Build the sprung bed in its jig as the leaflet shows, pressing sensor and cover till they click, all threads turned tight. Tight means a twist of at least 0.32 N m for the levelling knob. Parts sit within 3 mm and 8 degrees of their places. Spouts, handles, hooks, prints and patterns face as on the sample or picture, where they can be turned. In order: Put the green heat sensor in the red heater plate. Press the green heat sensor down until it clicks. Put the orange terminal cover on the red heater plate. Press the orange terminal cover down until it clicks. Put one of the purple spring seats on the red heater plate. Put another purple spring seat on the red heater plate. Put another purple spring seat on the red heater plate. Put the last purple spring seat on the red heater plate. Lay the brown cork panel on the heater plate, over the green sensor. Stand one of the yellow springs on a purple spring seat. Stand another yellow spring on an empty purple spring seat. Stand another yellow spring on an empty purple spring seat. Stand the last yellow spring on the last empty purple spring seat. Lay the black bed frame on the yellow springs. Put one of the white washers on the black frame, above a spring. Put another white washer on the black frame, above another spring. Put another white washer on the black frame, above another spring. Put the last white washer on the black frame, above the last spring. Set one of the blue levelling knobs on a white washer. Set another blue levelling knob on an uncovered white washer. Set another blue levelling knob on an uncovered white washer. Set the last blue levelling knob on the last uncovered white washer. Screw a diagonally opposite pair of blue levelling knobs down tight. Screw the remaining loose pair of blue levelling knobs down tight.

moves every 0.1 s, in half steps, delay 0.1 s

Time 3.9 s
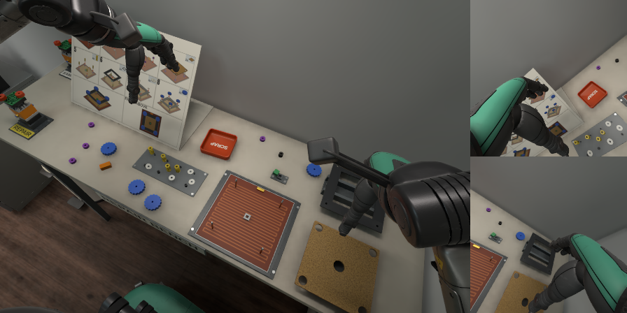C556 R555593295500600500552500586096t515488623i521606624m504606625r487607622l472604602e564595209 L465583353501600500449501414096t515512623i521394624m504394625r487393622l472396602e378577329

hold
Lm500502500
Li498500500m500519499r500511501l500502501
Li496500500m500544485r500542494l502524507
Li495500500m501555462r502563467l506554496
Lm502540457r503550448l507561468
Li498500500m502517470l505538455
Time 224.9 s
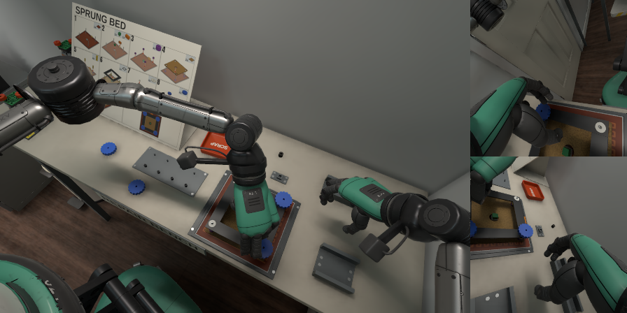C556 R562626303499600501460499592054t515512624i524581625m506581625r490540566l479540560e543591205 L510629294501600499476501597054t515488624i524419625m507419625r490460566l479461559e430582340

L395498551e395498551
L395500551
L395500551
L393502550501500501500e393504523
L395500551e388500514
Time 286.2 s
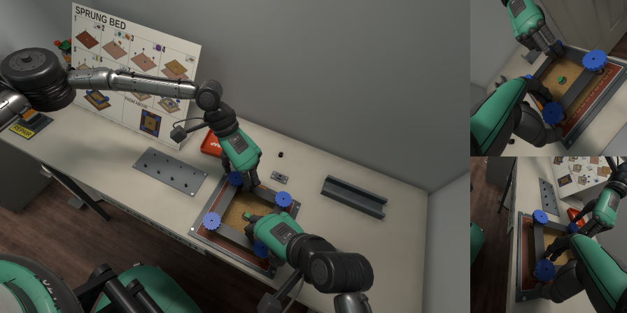C556 R523638287500600500437500578050t515514625i524580626m507580626r491539562l479540556e539592186 L510638330502600501424501565051t515486624i524418625m506421625r490459564l479462557e409585351

R500500500500422500500r500500502l500500502 L499498499499422499500l500500501
R500498500500424500500r500500502 L500498500497424500500l500500501
R500500500500424500500 L500498497497424500500e503472494
R501500501500422500500t500502500i500499500m500499500r499501502 L501498499499422499500t500498500i500501500m500501500
R500500500499420499500t500507499i500497499m500496499r499501500 L500500500499418499500t500493500i500503500m500503500r500500499l500500499
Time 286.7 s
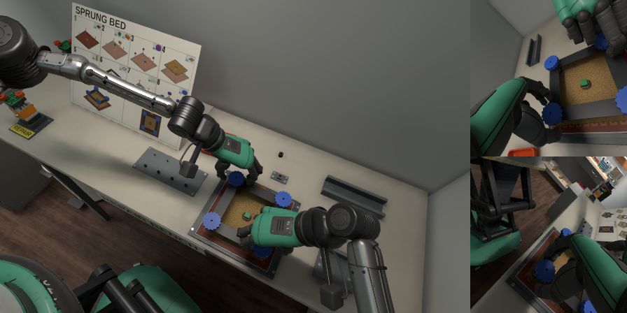C556 R523638287499600501401499517051t515514625i523580626m507580626r491539565l478540559e542596203 L509638329502600501400502500050t515486624i524421625m506421625r490459566l479461559e405572352

R500500500499428499500t500505500i500495500m500495500r500501501e499498564 L501498501499424499500t500495500i500505500m500505500r500500501l501500500
R500500500499444499500t500504500i500495500m500495500 L501498499500440500500t500496500i500505500m500505500r500500501
R500500500500464500500t500503500i500496500m500495500 L501498499500464500500t500501500i500505500m500505500l500500501
Rt500504500i500495500m500495500 L501498499500484500500i500505500m500505500
Ri500495500m500499500 Li500505500m500505500
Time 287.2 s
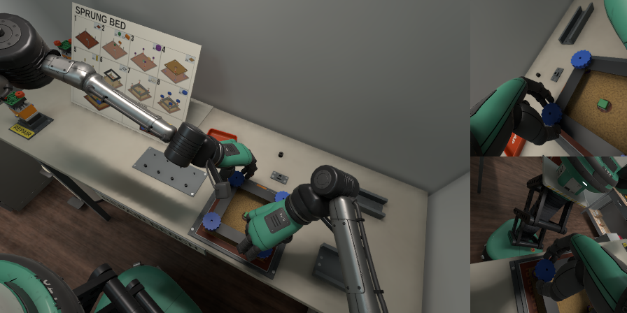C556 R523638287499600500408499461039t516520624i523574625m507574625r490540566l478540559e542596218 L509638329502600501416502446040t514481624i524427625m506427625r490460566l479461559e411570349

Rt499500500i501500500 Li500505500m500505500
Rt500506499i500498500m500496499r500500499 Lt501497500i500501500m500501500
Rt500511498i499496499m499493498r500500497l500500498 Lt501490499i499503499m500503499r500500498l501499498
Rt501514497i499493499m499492498l501500497 Lt501485497i499505498m500505497r500500497
Rr500500497 L499500499500502500500t501485497i499507498m500507497r500500497l501499497
R500500500500512500500t501514497i499492499m500491498r500500497l501501498 L500500500500512500500t502485497i499508498m500509497r500500497
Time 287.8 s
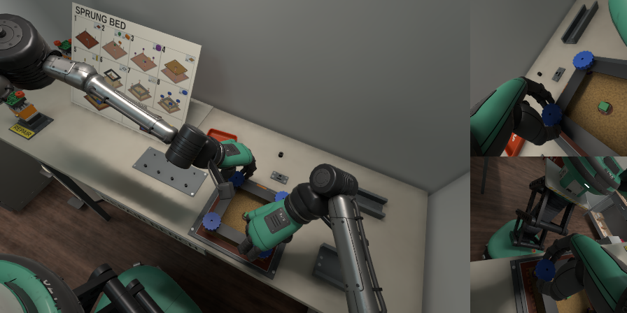C556 R523638287499600500408500460035t516522624i523572625m506572625r490540564l479540557e542596218 L510638329502600501417502444036t514481624i523430625m506430626r490459565l479460558e412570349

R500498500500526500500r500500497l500500498 L500500500500526500500r500500497l500500498
R500498500501550499500i499493498r500500497l500500498 L500500500501550501500m500508498r500500497l500500498
R500500500501572499500 L500500500501572501500t500485497r500500497l500500498e467504511
R500500500500580500500t500514497r500501497l500501498 L500500500500580500500
R500500500500580500500e497488426 L500500500500580500500r500499497l500499498
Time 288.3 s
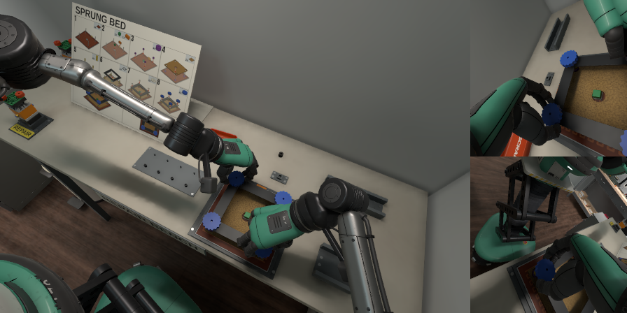C556 R523638287500600501400500493035t516522624i523572625m506572626r491540560l479540554e543597210 L510638329501600501403502476035t515480624i523430625m506430625r490459560l479460555e407571351

R500500500500578500500 L499500501501578499500
R501498499500578500500r499501498l500501498 L499500501501578499500
R501500499500578500500 L499500501500580500500r500499498l500499498
R501500501500580500500 L500500503501582501500
R503500500501582499500r500502499 L500500503501584501500
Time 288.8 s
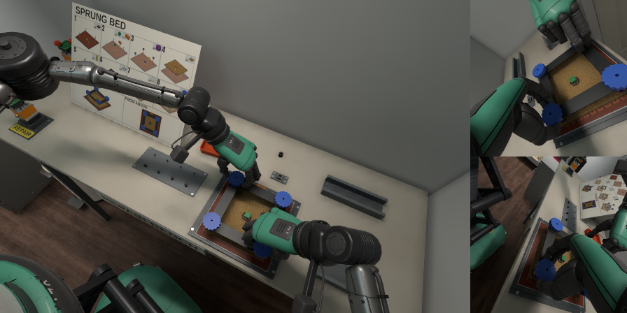C556 R523638287500600500421500561035t515522624i523572625m506572626r490542556l478542551e540594191 L509638329502600501411502545035t515480624i523430625m506430625r490458557l478459552e406581352

R501500499501584499500 L500500503501584501500e560528477
R501500499500584500500 L500500503501584501500
R503500500501584501500t500513497m500492497 L500500503503584500500t499487498i500508499m500507498r499499500
R501500501500572500500t500506499i500497500m500497499 L500500503503572500500t499494499i500504499m500503499
R501498501500554500500t500499500i500501500m500501500 L500500503501556501500t499500500i500501500m500501500r500501500
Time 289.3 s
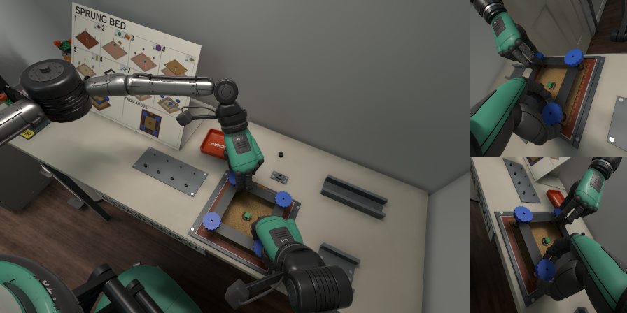C556 R522638287500600501485499599035t516522624i523572625m506572626r490543555l478542551e536590179 L509638329503600500466501594035t516479624i524429625m507430625r490458556l478458551e421589346

R501498501500524500500i500501500m500501500 L500500503501526501500t500501500i499499500m500499500r501501500
R503500500500492500500t500499500i500502500m500502500 L499500501501494501500t500502500i499499500m500499500e494492505
R500500500500458500500t500498500i500502500m500502500 L499500501501460501500t500502500i499498500m500498500e459490527
R500500500500434500500t499496500i500504500m500504500 L499500501501434501500t500504500i500497500m500496500
R499500501500420500500t499494500i500506500m500505500r500500503l500498504 L499500501500420500500t499505500i500493500m500492500r500502502l500501501
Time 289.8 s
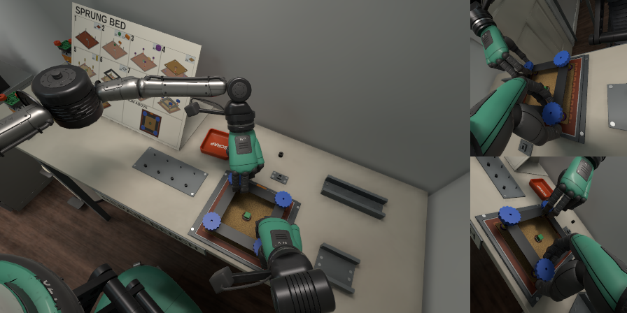C556 R523638287500600501494499600040t516520624i524574625m506575626r490543555l478542551e536590178 L510638329503600500477500597040t516482624i523427626m507428626r491458556l478458551e425588344

R500500500500416500500t499496500i500504500r500499504l500499503e516506537 L499500501499416499500t499503500r499501506l501502505e425482534
R500498500500416500500r500497507l501498505 L500500500497416500500i500497500l500501504
R500498500500416500500r500499504l500500503 L499498499497416500500m499498500r500500504l501502504
R500500500500418500500l500500503 L499500499499418499500r500500502l501502503
R500500500500422500500r500500502l500500502 L500500500499422499500m500500499r500500502l501501503e479440501
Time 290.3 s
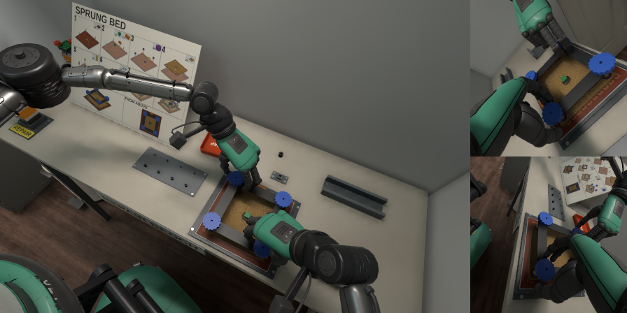C556 R523638287500600500428500570050t515514625i524579625m506579626r490541562l478540556e540592189 L509638330502600501417501555051t515486624i523421626m507420626r490460562l478460556e407583352

R500500500500424500500 L500498500499424499500m500501500r500500502
R500500500500424500500r500500502l501500501 L500498497497424500500r500500502e500464494
R500500500500422500500t500501500m500499500r500499503l501499502 L500500497497422500500t500499500r500500502l500500501
R499500501499420499500t500506499i500497500m500497499r500499501l501499501 L500500500500418500500t500495500i500503500m500502500r500500501
R500500500500426497500t500504500i500496500m500496500r500499501e500498568 L501498501500422500500t500490499i500505499m500504499r500500498l500499498
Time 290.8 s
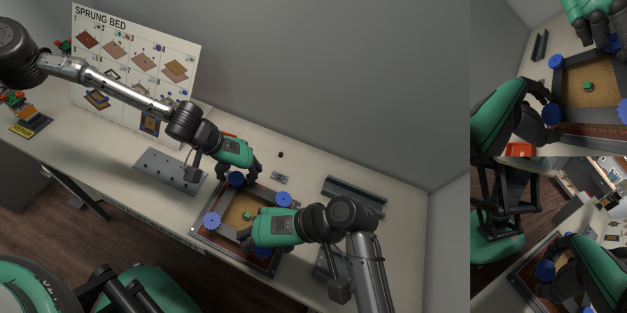C556 R523638287499600501400499505050t515514625i524579625m506579626r490541565l479540559e542596206 L509638329502600500401502489050t515486624i524421626m506421626r490460565l479461559e405572351

R500500500500440500500t500504500i500495500m500495500 L503498500500438500500t501486498i500508499m500507498r500500497l501500497
R500498500500464500500t500503500i500495500m500495500 L501498499501462499500t501486498i499508499m500507498r500500497l501499497
R500500500499496499500t500504500i500495500m500495500 L501498499501494499500t502487498m500506499r500500497l501499498
R501500499499528499500t500499500i500495500m500495500 L501498501500528500500t502487498i499507499m500505500r500500497l500500498
R500500500500558500500t500501500i500499500m500499500 L501498501499558501500r500500497l500500498
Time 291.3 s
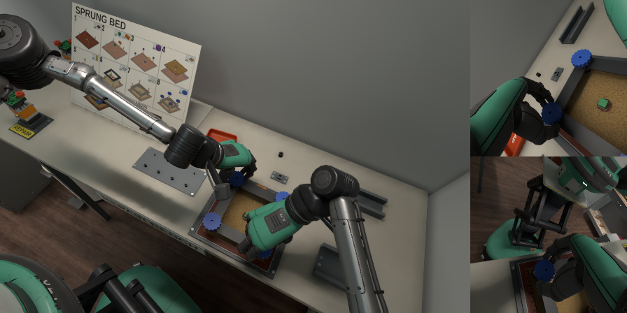C556 R523638287500600501407500464038t515520624i524573625m506573625r490540566l479539559e542596217 L509638329503600501415503448036t514478624i523427625m506428624r490460562l479460556e411570349

R500500500500576500500t501506499i499498500m500497499r500500499 L501498501501574501500t501487497i500508499r500500497l500500498
R501500499500582500500t501513498i499496499m500495498r500500497l500500498 L501500499500580500500l500499498
R501500499500580500500t501515497i499494498m500493497l501500497e496486422 L501500499500580500500r500499498l500499498
R500500500501580499500r500500497 L500498500500580500500
R500500500501580499500t502514497i499492499m499492498r500500497l501501497 L500498500500582500500
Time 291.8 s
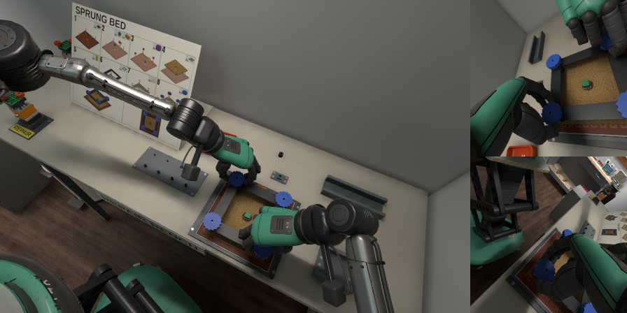C556 R523638287500600500404500526035t515521624i524571625m507572625r490540563l479539557e542595201 L509638329502600501400502508035t515478624i524428625m506429625r490459558l479460552e404575352

R500498500501582501500r500500497 L500500500500584500500r499499499l500499499
R500498500501584501500r500500497l500500498 L500500500501584499500
R500500500500584500500r500500497l500500498 L500500500503584500500e552530482
R499500499500582500500 L500500500503584500500m500504499r500499499
R501500499501582499500 L500500500503584500500
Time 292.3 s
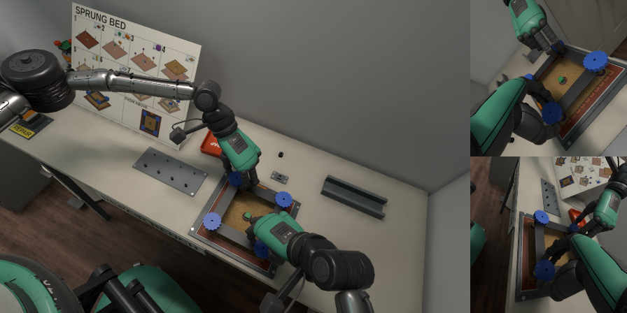C556 R523638287500600500448500585035t516521624i524571626m506571625r491540559l479539554e538591184 L509638330502600501433501574035t515478624i524427625m506428625r490458557l478458551e412587351

R500500500501580501500t500510498i499495499m500495499r500501499 L500500500501580501500t500491498i499505499m500503499
R500500500501566501500t500503500i500498500m500498500r500501500 L497500500501566501500t500497500i500502500m500501500e565496461
R500500500500544500500t500499500i500501500m500501500r500500501 L499500501503544500500t500501500i500499500m500499500r500501501
R500500500500512500500i500501500m500501500 L499500501503510500500t500501500i500498500m500498500
R500500500500480500500t500498500i500502500m500502500 L499500501501478501500t500502500i500498500m500498500
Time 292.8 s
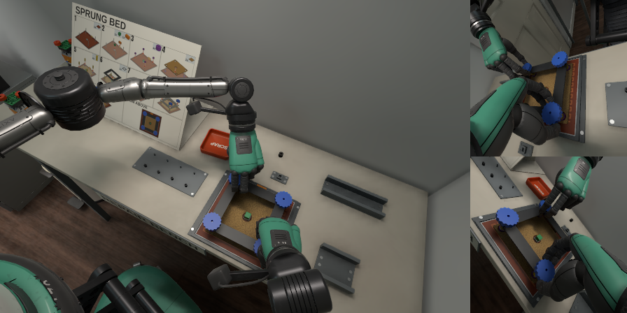C556 R523638287500600501507499600037t515520624i524572626m506572626r491540558l479540553e536589178 L510638329503600500489500599037t515479624i524427626m506428625r490458556l478458551e428589342

R500500500499448499500t500498500i500503500m500502500 L499500501500448500500t500502500i500497500m500497500
R499500501499426499500t500494500i500508500m500507500r500500501l500500502 L499500501500428500500t500505500i500494500m500495500r500500502l500501501
R499498501500418500500t500496500i500506500m500506500r500500502l500499503 L499500501499418499500i500494500r500502503l500501504e422486539
R500498500501416501500t500497500l500499503e515508540 L500500500499416499500m500497500r500501505l500501503
R501498499500416500500m501501500r499501504 L500498500499416499500t500502500i499500500l501501505
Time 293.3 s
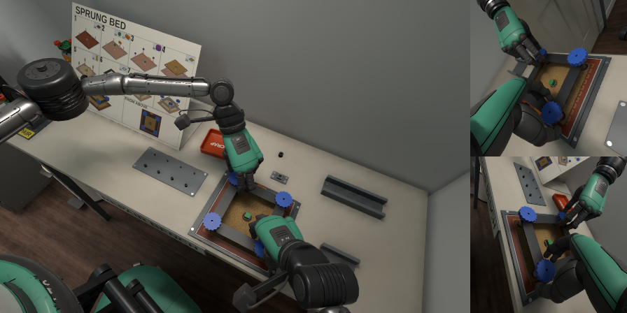C556 R523638287500600500461500592049t515515624i524579626m506579626r491540560l479539555e537591182 L509638330502600501445500583047t515484624i524420625m506422625r490459559l478459552e415588349

R501498499500416500500r499500504l500500502 L499498499499416499500i500501500r500501503l500500503
R500500500500418500500r499501503 L500498500499418499500r500500502l500500503e463446507
R499500501500420500500r500500502l500500502 L501500499499420499500i500501500r500500502
R500500500500422500500r500500502 L500500497497422500500r500500502
R500500500500422500500t500502500i500498500m500498500l500500502e507506572 L500498497497422500500t500498500i500502500m500501500r500500502l501501502e504478496
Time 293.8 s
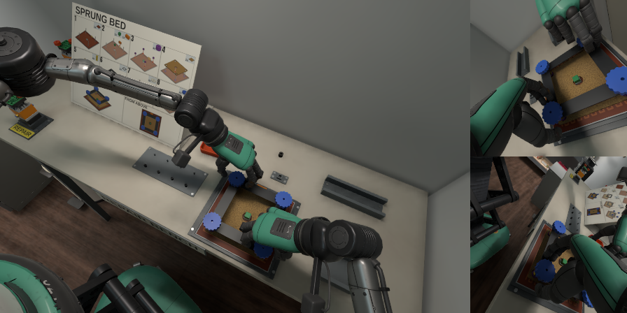C556 R523638287500600501408500540050t515514624i524580626m507580626r490541564l478539558e542594197 L509638330502600502403502523050t515486624i524420625m506421625r490460564l478460558e404576352

R500500500500422500500t500504500 L500498500499420499500t501497500
R501500501499420499500t500501500 L501500501499418499500t501492500i500504500m500503500r500499499l501500499
R501500501499432499500t500504500i500494500m500494500 L501498501500430500500t501488498i499506499m500505499r500500497l500500497
R500500500500450500500t500504500 L501498499500448500500t501486498i499507499m500507499r500500497l501500497
R499500499500472500500i500494500m500494500 L501498499501470499500t501487498i499507499m500507499r500500497l501500498
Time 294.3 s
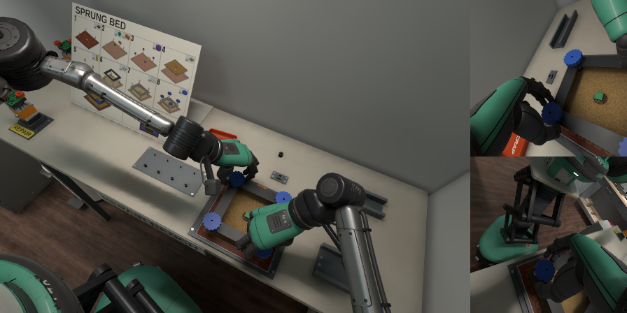C556 R523638287499600501404499472045t515517624i524577626m507576626r490540566l478539560e542596215 L509638329502600500410502456040t515480624i524425625m506424625r490460564l479460558e409572350

R500500500499488499500t500504500i500493500m500494500 Lt502487498r500500497l501499498
Rt499499500i500493500m500499500 L503498500500496500500t502487497i500506499m500505499l500500498
Rt500503499i499497499m500498499 Lt503486497i500507499m500505499r500500497l500500498
R501500499t500509498i499495498m500495498r500500498l501501498 Ll500500498
R501500499501502499500t500515497i498493497m500493497r500500497 Lr500499497l500499498
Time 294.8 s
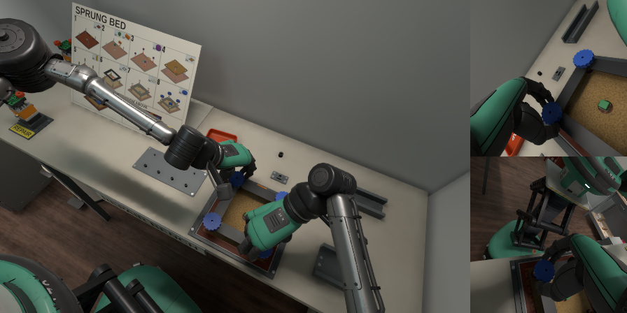C556 R523638287500600500409500459037t516519624i525571626m507571626r490540566l478539560e542597219 L509638329503600501417503444035t514478624i524427625m506428624r490460560l479460554e411572349

R501500499501510499500t500510498i499494498m500495498r500500497l501501497 L501498501500510500500i499506499l500499498
R503498500500524500500i499495499r500500497e504494480 L501498501500524500500e487496504
R501498501500546500500r500500497l501500498 L503498500500546503500r499499499l500499499
R500498500500568500500t502510498i499493499m500494498r500500497l500500498 L501498499500568503500
R500498500501580501500t502511498m499493498r500500497l500500498 L501498499500580500500
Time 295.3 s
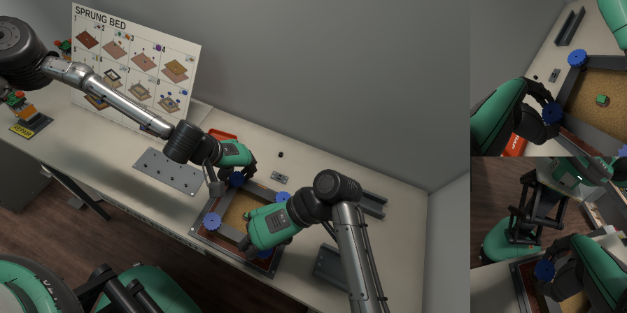C556 R523638287500600500403500476035t515521624i524571625m507571625r490540562l479540556e543596214 L509638329502600501409502459035t515478624i524428625m506429624r490459557l479459552e409571350

R500498500501582501500t502513498i499492498m499492498l500500498e497490423 L500500500500580500500r500498499
R501498499500580500500t501513498r500501497l500501498 L500500500500580500500
R501498499500580500500m500493498l500501498 L500500500500580500500
R501498499503580500500r500501498l500501498 L500500500501582499500
R501498499503582500500 L500500500501584499500
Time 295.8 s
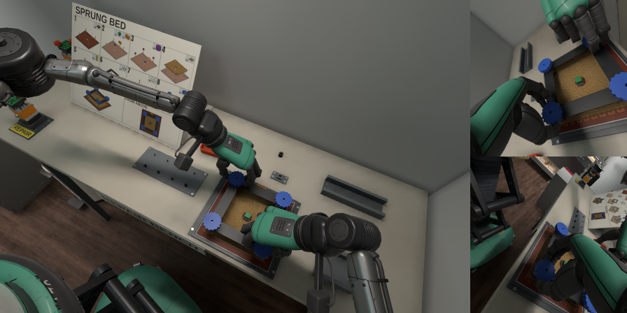C556 R523638287500600500412500547035t515521624i524571625m506571625r490541558l478541553e541594196 L509638330502600501405502530035t516478624i524427625m506428624r490457556l478458551e404579353

R501500499500584500500 L499500499501584501500e549536485
R500500500500584500500r500501499l500501499 L499500499501584501500
R499498499501584499500 L499500499503586500500t500489498i499506499
R500498497501584499500m500494498 L500500500503586500500t500488498
R500498500501572501500t500506499i499496499m500497499 L500498500503574500500t500494499i500503499m500502499e571498462
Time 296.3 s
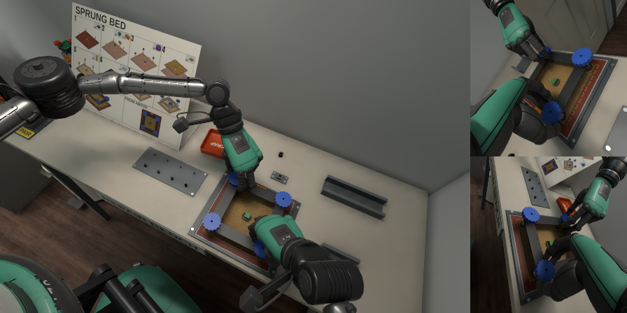C556 R523638287500600500468500595035t516521624i524571625m506571625r490542556l478542551e537590181 L509638330502600500452501588035t516478624i524427625m506428625r490457556l478458551e417589348

R500498500501556501500t500499500i500501500m500499500r500499501l500499501 L499498499501556501500t500500499i501501500m500499500
Rt500499500m500501500 L496500498501526501500t499501500i502501500
R499498499500496500500t500499500i500502500m500502500 L496500501501496501500t499501500i501499500m500498500
R499500499500462500500t500498500i500502500m500502500 L497500503500464500500t500501500i500498500m500497500
R500500500500436500500t500497500i500503500m500503500 L499500501500436500500t500503500i500496500m500496500e435494539
